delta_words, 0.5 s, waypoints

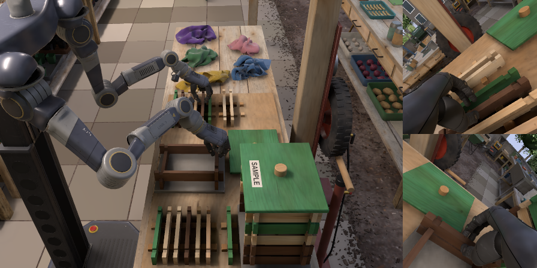R 25 907 1006, 3 100 0, 100 -3 -3, 10, tips 15 33 124, 23 58 126, 7 58 125, -10 43 56, -22 42 51. L -28 948 1404, 8 100 0, -100 8 3, 15, tips 15 -32 125, 24 -62 125, 6 -61 125, -10 -40 66, -22 -39 59. Base. Camera 1025, -2 63 78, 100 3 0

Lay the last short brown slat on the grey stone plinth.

R left 15 up 20 near 38 open 6t500499500i500503500m500503500r500499505l501498505 L right 0 close 1t500500499i500499500m500500500r500500500l500500500 B500500500
